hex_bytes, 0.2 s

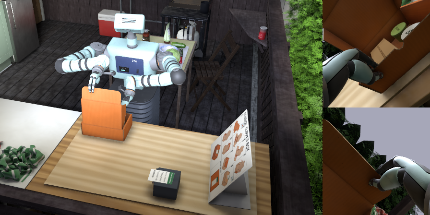R -326 968 1560, -16 77 -62, -17 -64 -75, 0, tips 13 35 104, 18 45 105, 4 45 106. L -175 1189 1657, -5 98 -21, 23 21 95, 0, tips 13 -35 103, 17 -44 105, 1 -44 104. Base. Camera 1263, 2 56 83, 100 -4 0

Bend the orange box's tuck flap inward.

8057B47C9648810812FFF800800800800800800800800800800800800800800800FFF800800800800800800800800800800800800
